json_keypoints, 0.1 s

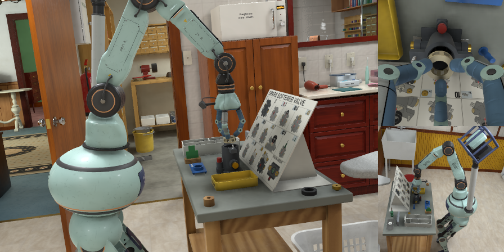R 393 -50 139, 0 0 -100, 46 89 0, 29, tips 0 -22 146, 19 11 146, -20 11 146. Base. Camera 99 -1384 449, 11 97 -19, 99 -13 -9
{"arm": {"points": [392.8, -49.9, 259.3, 381.5, -71.5, 139.4, 403.7, -28.2, 139.3], "thumb": [0.0, -22.0, 145.8], "index": [18.9, 11.4, 145.6], "middle": [-20.0, 11.4, 145.5]}, "base": [0.0, 0.0, 0.000]}

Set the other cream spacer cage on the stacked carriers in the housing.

{"arm": {"points": [393.2, -49.7, 255.9, 385.2, -64.8, 135.9, 400.8, -34.4, 135.9], "thumb": [0.0, -5.0, 137.8], "index": [-1.1, -0.7, 133.6], "middle": [0.1, -0.6, 133.5]}}
